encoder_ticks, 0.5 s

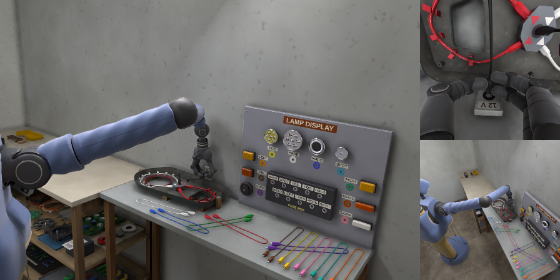R joints -4 111 -13 83 -69 17 45, 556 -950 95, 10 -10 -99, 74 67 0, 6, tips 0 -16 159, 15 11 161, -15 14 160. Torso joints 593. Base. Camera -1272 -596 832, 94 -19 -28, -19 -98 4
2003,3307,1899,2994,1267,2238,2556,6,0,-16,159,15,11,161,-15,14,160,593,0,0,2048

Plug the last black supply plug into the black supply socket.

2003,3307,1900,2994,1267,2237,2558,0,0,4,147,15,-3,152,-15,-1,152,593,0,0,2048
